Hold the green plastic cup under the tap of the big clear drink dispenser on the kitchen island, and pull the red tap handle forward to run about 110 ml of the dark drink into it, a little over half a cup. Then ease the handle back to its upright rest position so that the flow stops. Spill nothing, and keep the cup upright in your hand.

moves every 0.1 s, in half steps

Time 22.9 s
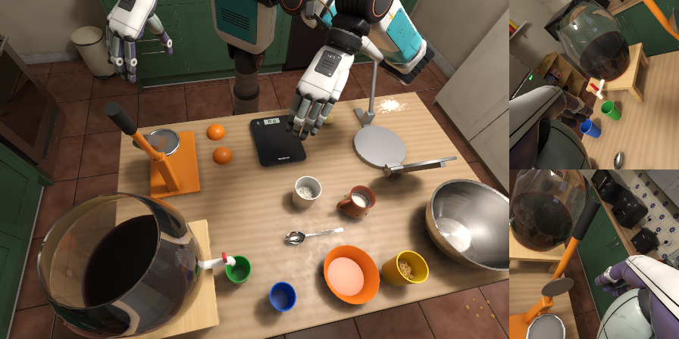C559 R448593371500600500445500417093t515490622i521603619m504605623r487605619l472601598e402549450 L531604347500600500555500583093t515510622i521397619m504395623r487394619l472399598e602607397

hold
Rt507504501i500503499m500501500
Rt534523501i501509496m500510498r500504498
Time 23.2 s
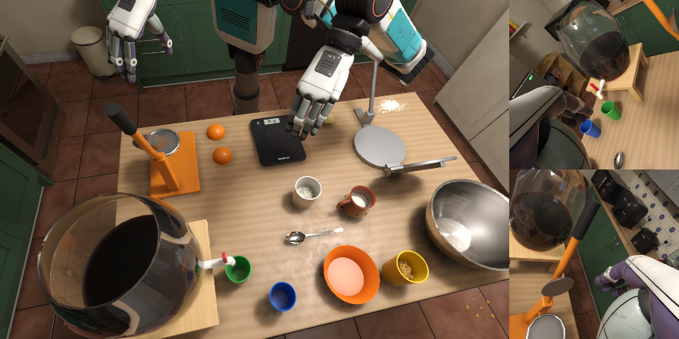C559 R448593371500600500445500416093t517491622i521604619m504605623r487605619l472601598e402549450 L531604347500600500555500583093t515510622i521397619m504395623r487394619l472399598e602607397

Rt556553489i503523487m500522492r498514493l497504497
Rt550577469i505529479m500531486r497523486l494509493
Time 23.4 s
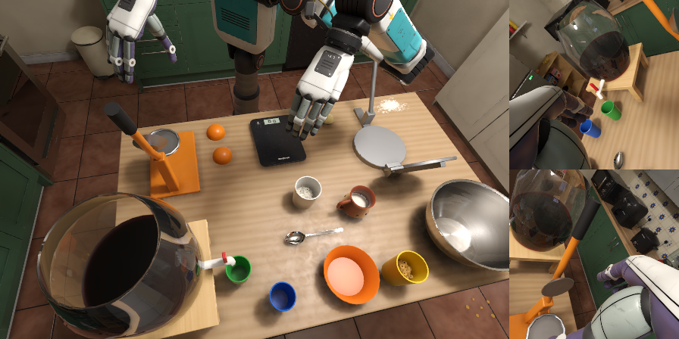C559 R448593371500600500445500417093t538503624i522610616m504612622r487608618l472602598e402549450 L531604347500600500555500583093t515510622i521397619m504395623r487394619l472399598e602607397

Rt513585455i504525479m501533477r496528479l491515487
Rt486563463l492514485
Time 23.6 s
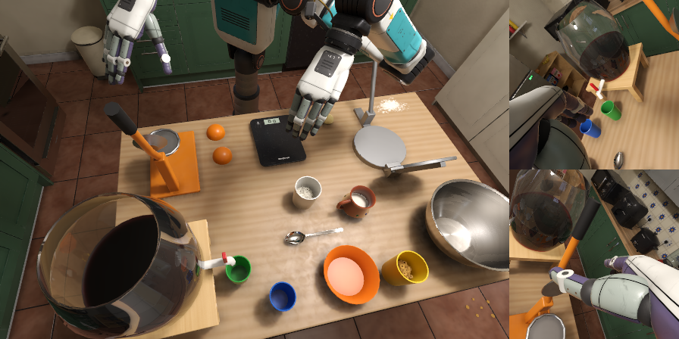C559 R448593371500600500445500417052t579569595i526634599m504639608r484629605l466611591e402549450 L531604347500600500555500583093t515510622i521397619m504395623r487394619l472399598e602607397

Ri501503497m500508492l496505494
Rt486511495i500497503m500499501r499505495l498502497
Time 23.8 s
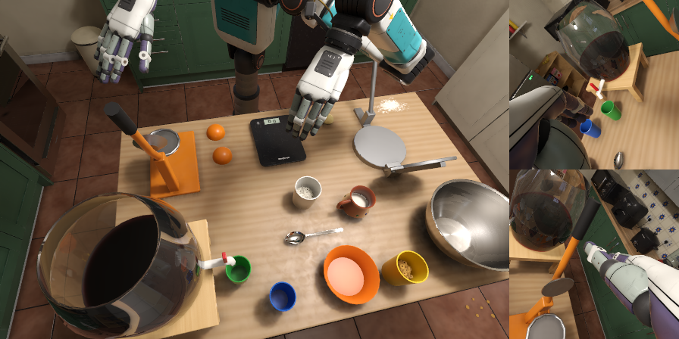C559 R448593371500600500445500417029t564599576i526639594m505648599r483638597l462618584e402549450 L531604347500600500555500583093t515510622i521397619m504395623r487394619l472399598e602607397

Rt494498506i501490509m500477518r500495504l499498502
Rt492489513i502487511m500422521r502450523l502480515
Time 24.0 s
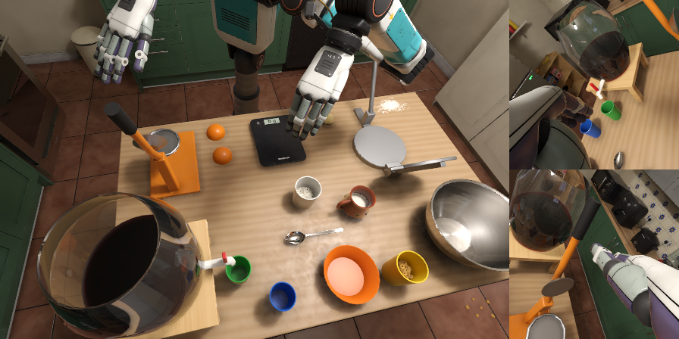C559 R448593371500600500445500417021t558601577i527634599m504641606r483639596l461618584e402549450 L531604347500600500555500583093t515510622i521397619m504395623r487394619l472399598e602607397

Rt485482516i502478516m501398491r506404505l511438515
Rt478482512m501415459r508404471l518420489
